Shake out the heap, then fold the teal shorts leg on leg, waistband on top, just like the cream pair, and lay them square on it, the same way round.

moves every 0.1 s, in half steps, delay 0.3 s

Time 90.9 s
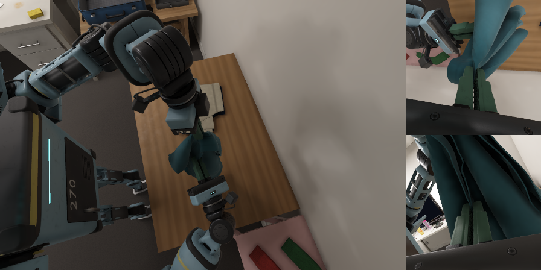C569 R494639286461483591584533542004e462675186 L499610292524594476511522597004e436598349

hold
hold
hold
hold
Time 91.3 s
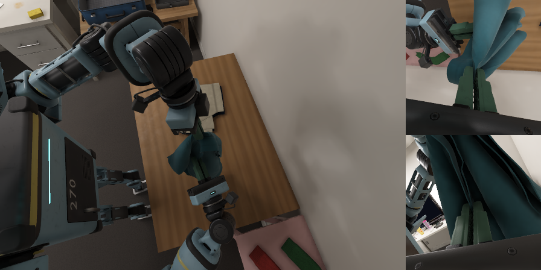C569 R494639286461483591584533542004e462675186 L499610292524594476511522597004e436598349

hold
hold
hold
hold
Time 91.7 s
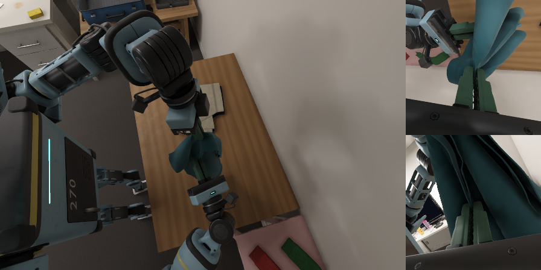C569 R494639286461483591584533542004e462675186 L499610292524594476511522597004e436598349

hold
hold
hold
hold
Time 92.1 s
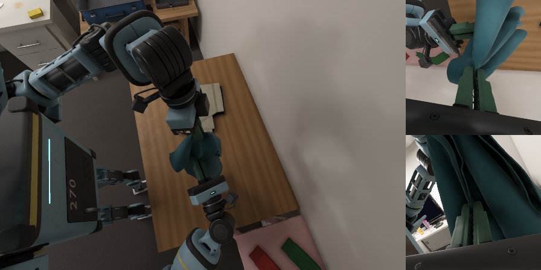C569 R494639286461483591584533542004e462675186 L499610292524594476511522597004e436598349

hold
hold
hold
hold
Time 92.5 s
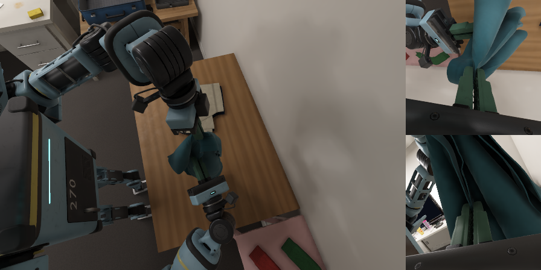C569 R494639286461483591584533542004e462675186 L499610292524594476511522597004e436598349

hold
hold
hold
hold
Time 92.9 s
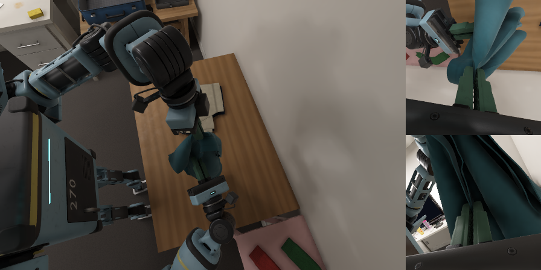C569 R494639286461483591584533542004e462675186 L499610292524594476511522597004e436598349

hold
R503494495495500497500 L498498502498494502500
R507486487489502494500 L497498504495484505500
R508480481486504489500 L497498504491476506500
R510478480484504488500 L499500504491472506500e496498511
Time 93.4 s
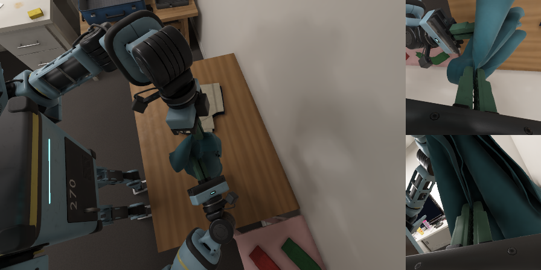C569 R494639285461485591585533542004e462674185 L499610292524594476509523597004e436598349

R511474478480502488500 L499500506490470508500
R511474478479502485500 L497498505488466508500
R513472478479504485500 L497498505488466508500
R511472478479504485500 L497500505488466508500
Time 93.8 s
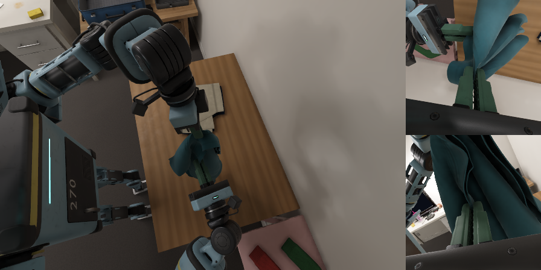C569 R496634281463500593588531535004e466666180 L498610293525594474488529595004e436598351

R510472480479504485500 L499500504488466508500
R510474482479504485500 L499498504488466508500
R509474486479504485500 L497498504488464510500e494498511
R507472487479504485500 L498500502488464510500
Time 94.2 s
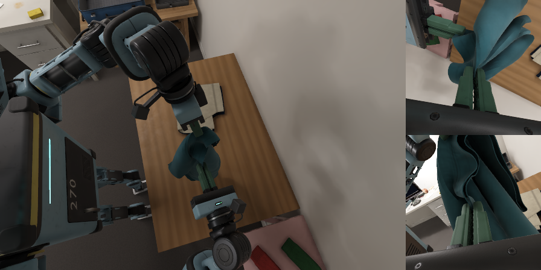C569 R499627276468521592593524527004e470655176 L498610294526593473460536584004e435599353

R506472489478504487500 L500498502488466508500
R506472491479504485500 L500500502488466508500
R505472495479504483500e510446502 L500500500486466509500
R503472496479504483500e509446506 L500500500486466509500
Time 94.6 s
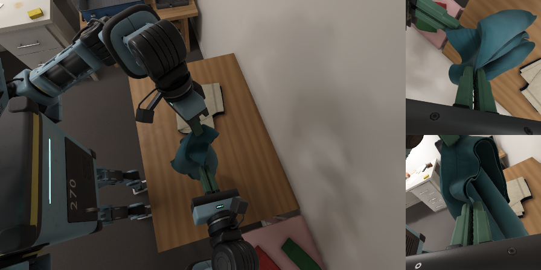C569 R500622273473537589596519521004e473644175 L498610294527592472439539569004e434599355

R502472498479502483500e508448510 L500502500484468509500
R502474498479502481500 L500504498484468509500
R504472499479502481500 L500504500483468511500
R504470499479502481500 L498504498483468511500
